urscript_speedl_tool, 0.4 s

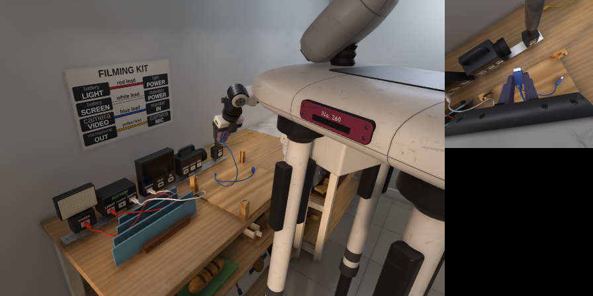R 4 417 1006, -24 89 39, 84 -1 54, 19. Base. Camera 606, 0 42 91, 100 -1 0

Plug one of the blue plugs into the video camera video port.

speedl(in_tool([-0.031, -0.180, 0.119, 0.28, -0.06, -0.55]), a=5)
rq_move(233)
set_base([0.000, 0.000, 0.000])
